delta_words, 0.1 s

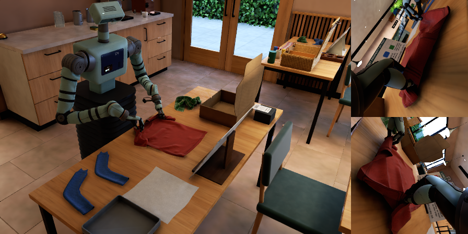R -190 908 1405, 31 93 -21, 93 -25 28, 0, tips 11 37 105, 18 43 106, 2 44 105. L -69 943 1620, 31 93 -21, -27 29 92, 0, tips 9 -38 103, 18 -39 104, 2 -43 108. Base. Camera 968, 1 50 87, 100 -2 0

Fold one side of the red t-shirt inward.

R left 3 down 11 away 16 tipaway 1 cw 3 tipright 1 open 1t507536478i497476486m502488494 L right 1 down 1 away 4 tipnear 1 ccw 1t509467480i496523486m503517489 B500500500
